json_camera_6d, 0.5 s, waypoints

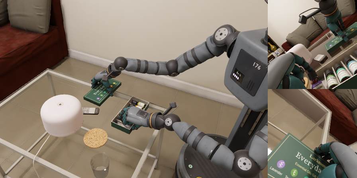R -163 9 1120, -3 77 64, -88 -33 35, 94, tips 15 -9 124, 21 100 125, 4 101 126, -12 101 122, -28 96 106. L -27 139 919, -47 51 72, 75 66 2, 39, tips 15 -10 125, 15 -84 125, 6 -44 66, -10 -42 59, -22 -40 53. Camera 739, 4 -77 -63
{"right": {"position": [-0.163, 0.009, 1.120], "rotation": [-0.479, 0.553, -0.681, -0.877, -0.329, 0.350], "gripper": 0.094, "thumb": [0.015, -0.009, 0.124], "index": [0.021, 0.100, 0.125], "middle": [0.004, 0.101, 0.126], "ring": [-0.012, 0.101, 0.122], "little": [-0.028, 0.096, 0.106]}, "left": {"position": [-0.027, 0.139, 0.919], "rotation": [0.471, -0.549, 0.691, 0.747, 0.665, 0.019], "gripper": 0.039, "thumb": [0.015, -0.010, 0.125], "index": [0.015, -0.084, 0.125], "middle": [0.006, -0.044, 0.066], "ring": [-0.010, -0.042, 0.059], "little": [-0.022, -0.040, 0.053]}}

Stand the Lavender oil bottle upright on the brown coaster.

{"right": {"position": [-0.164, 0.009, 1.120], "rotation": [-0.479, 0.553, -0.681, -0.877, -0.328, 0.351], "gripper": 0.079, "thumb": [0.014, 0.018, 0.127], "index": [0.021, 0.085, 0.127], "middle": [0.004, 0.090, 0.127], "ring": [-0.012, 0.097, 0.122], "little": [-0.028, 0.096, 0.107]}, "left": {"position": [-0.016, 0.140, 0.912], "rotation": [0.473, -0.547, 0.691, 0.565, 0.790, 0.239], "gripper": 0.027, "thumb": [0.016, -0.019, 0.124], "index": [0.015, -0.077, 0.125], "middle": [0.006, -0.044, 0.067], "ring": [-0.010, -0.041, 0.059], "little": [-0.021, -0.040, 0.055]}}
